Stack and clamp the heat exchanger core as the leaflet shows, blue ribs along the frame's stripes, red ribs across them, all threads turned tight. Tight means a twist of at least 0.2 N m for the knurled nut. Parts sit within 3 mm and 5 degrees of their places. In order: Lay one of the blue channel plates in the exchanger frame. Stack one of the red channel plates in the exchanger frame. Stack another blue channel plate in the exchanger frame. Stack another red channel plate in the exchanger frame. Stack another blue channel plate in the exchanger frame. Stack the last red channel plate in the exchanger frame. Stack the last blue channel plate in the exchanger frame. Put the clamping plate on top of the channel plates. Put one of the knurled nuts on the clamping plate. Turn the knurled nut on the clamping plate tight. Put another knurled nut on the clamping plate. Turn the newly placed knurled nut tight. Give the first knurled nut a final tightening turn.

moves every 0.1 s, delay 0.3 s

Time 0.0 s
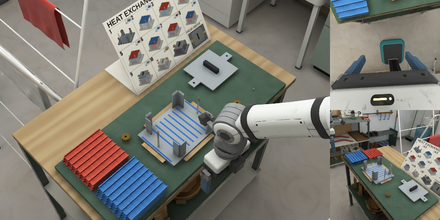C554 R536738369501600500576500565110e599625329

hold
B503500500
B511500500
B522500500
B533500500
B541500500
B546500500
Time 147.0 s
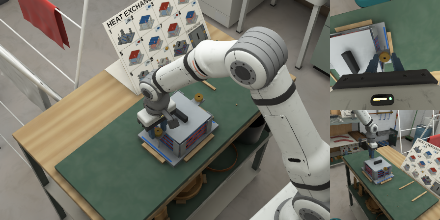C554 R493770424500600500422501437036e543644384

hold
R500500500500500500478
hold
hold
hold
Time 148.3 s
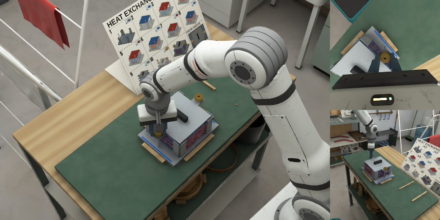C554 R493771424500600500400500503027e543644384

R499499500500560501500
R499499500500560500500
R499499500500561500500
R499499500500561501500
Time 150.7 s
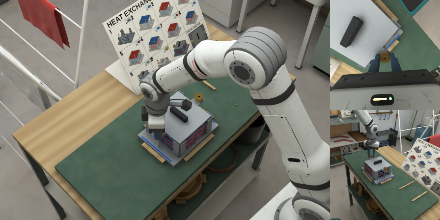C554 R493771424500600500499500400027e543644384

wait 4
R501499500500501500516
hold
hold
hold
R500500500500488500500
R500500499500467500500
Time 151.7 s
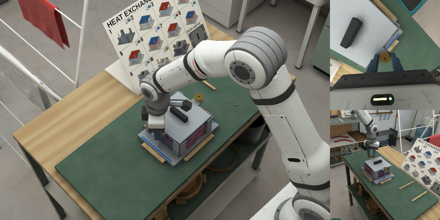C554 R493771424500600500498500400042e543644384

R500499499501451500500
R500499500501445500500
R500500500500443500500
R500500500500443500500
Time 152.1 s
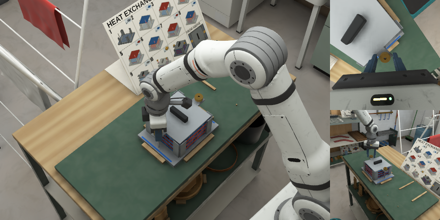C554 R493771424500600500526500403043e543644384

R500500500500443500500
R500499500500443500500
R500500500500443499500
R500500500501444499500
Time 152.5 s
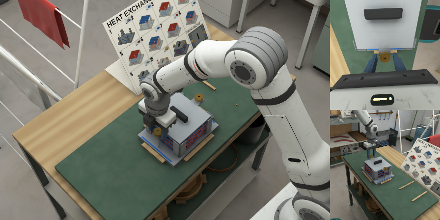C554 R493771424500600500587500450043e543644384

R500500500501444500500
R500500500500443500500
R501500500500443500500
R500500500500443499500
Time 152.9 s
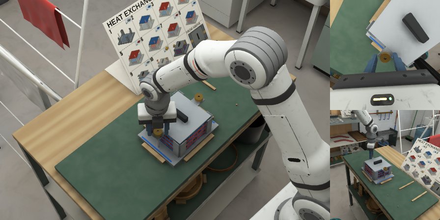C554 R493771424500600500597500526043e543644384

R500499500501444500500
R500500500501443500500
R500497500500454500500
R500491500500472499500
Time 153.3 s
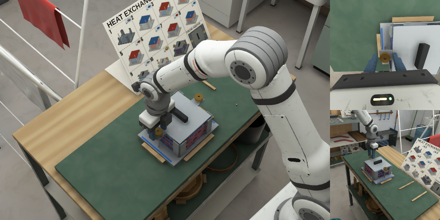C554 R493771424500600500558500581043e543644384

R504482503500485500500
R510475509500487500500
R520474520500485500500
R529481530500483500500
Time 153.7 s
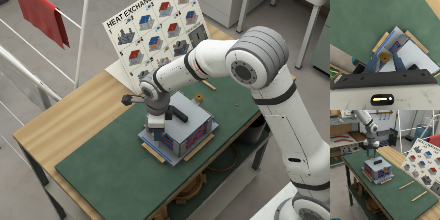C554 R493769424500600500500500600043e544643384

R535489537500482500500
R537495539501481499500
R538498540501481499500
R538500539501481499500
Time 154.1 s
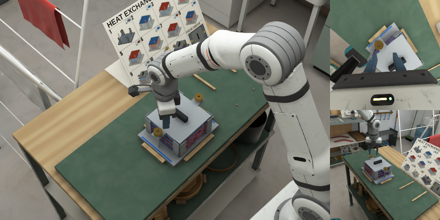C554 R500760431500600500479500598043e551639383

R537503538500482500500
R534506536500482500500
R527508528500485500500
R516510517501490499500
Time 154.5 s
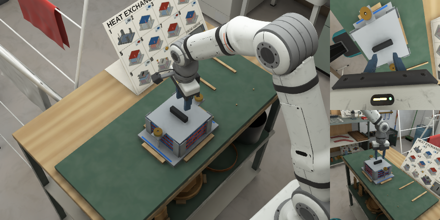C554 R517759448500600500452500587043e559640392

R507509507501495499500
R502505502
hold
R500500499500500500500
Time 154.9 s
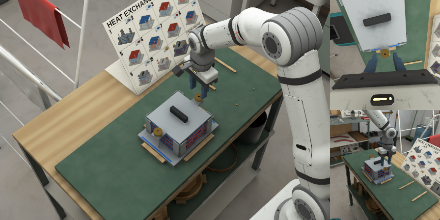C554 R526762457500600499437500578043e562642397

hold
hold
R501503500
R501507499
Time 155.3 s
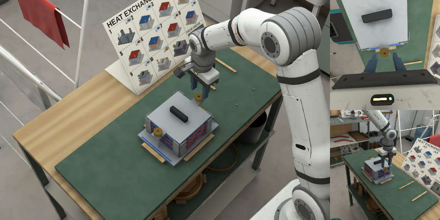C554 R526763458500600500436500577043e561643398

R500512499
R500514499
R500513500
R500510500
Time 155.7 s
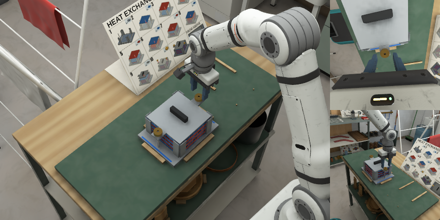C554 R527765458500600500436500577043e561643398

R500505500
hold
hold
hold
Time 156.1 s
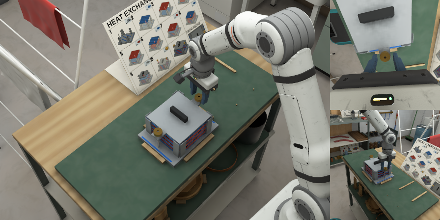C554 R527770458500600500436500577043e559645401

R500500500500500500472
hold
hold
hold
hold
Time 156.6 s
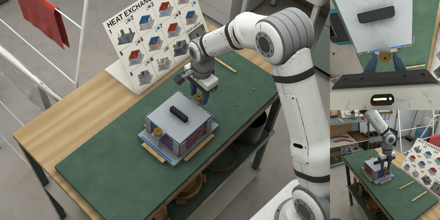C554 R527770458500600500436500577043e560645401

hold
R500500500500511500500
R500500500500532500500
R500500500500548501500
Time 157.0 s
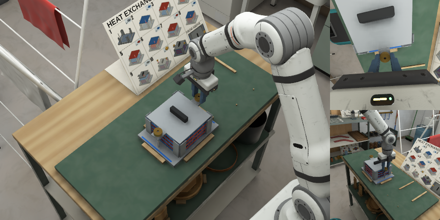C554 R527770458500600500436500577027e560645401

R500500500500555501500
R500500500500556501500
R500500500500556500500
R500500500500556500500
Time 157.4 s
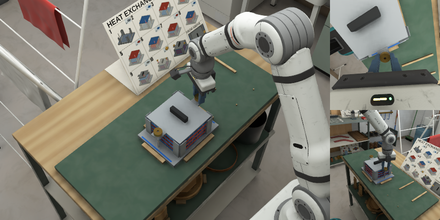C554 R527770458500600500477500597027e560645401

R500500500500556501500
R500500500500556501500
R500500500500556501500
R500500500499556501500
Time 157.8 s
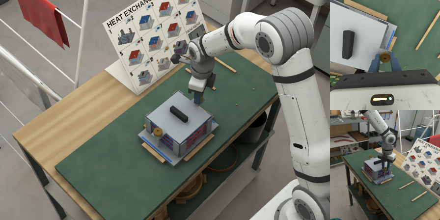C554 R527770458500600500551500586027e559645401

R500500500499555501500
R500500500500556501500
R500500500500556501500
R500500500500556501500
